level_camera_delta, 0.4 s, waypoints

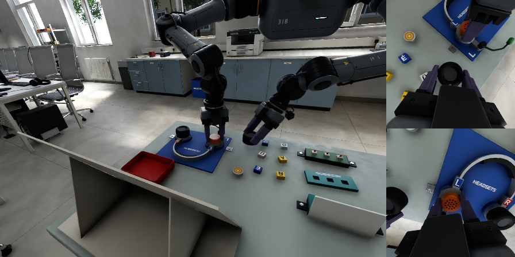R 53 367 571, 0 100 0, -100 0 -9, 44. L 188 361 552, -57 82 -5, -9 0 100, 58. Base. Camera 412, -4 49 87, 100 8 0

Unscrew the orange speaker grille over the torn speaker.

R500500500500391500491 L500500500500500500490 B500500500
